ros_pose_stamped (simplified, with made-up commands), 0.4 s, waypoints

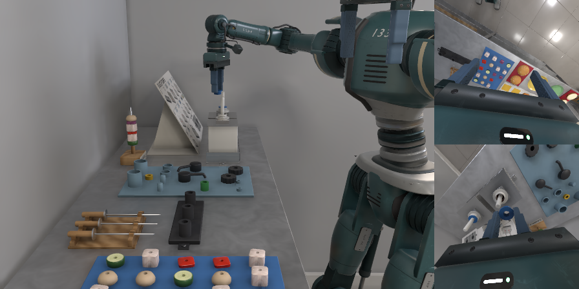R 362 -469 1124, 0 0 -100, 66 75 0, 30. L 351 348 1294, 0 0 -100, 0 100 0, 110. Base. Camera 763 942 1341, -26 -93 -27, -96 27 0
right_pose: {position: {x: 0.3621, y: -0.4691, z: 1.1243}, orientation: {x: -0.351, y: -0.937, z: -0.001, w: 0.001}}
right_gripper: {position: 0.0296}
left_pose: {position: {x: 0.3513, y: 0.3478, z: 1.2940}, orientation: {x: -0.001, y: 1.000, z: -0.001, w: 0.000}}
left_gripper: {position: 0.1100}
base: {forward: 0.0000, left: 0.0000, turn_left: 0.000}

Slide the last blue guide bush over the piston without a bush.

right_pose: {position: {x: 0.3480, y: -0.4739, z: 1.1208}, orientation: {x: -0.350, y: -0.937, z: 0.003, w: 0.004}}
right_gripper: {position: 0.0259}
left_pose: {position: {x: 0.3511, y: 0.3471, z: 1.2939}, orientation: {x: -0.001, y: 1.000, z: -0.001, w: 0.000}}
base: {forward: 0.0001, left: 0.0002, turn_left: 0.000}
